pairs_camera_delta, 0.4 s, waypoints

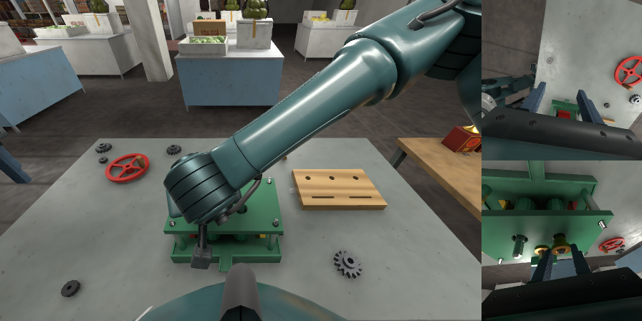R -73 83 397, -15 26 95, -96 18 -20, 34. L -381 52 292, -1 76 66, -2 -66 75, 60. Base. Head 0 41. Camera 1308, 0 -75 -66

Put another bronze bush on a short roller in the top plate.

R: position x=+0 y=+8 z=+7 grip=-34 | base forward=+0 left=+0 turn_left=+0.0 | head pan=+0.2 tilt=+0.0
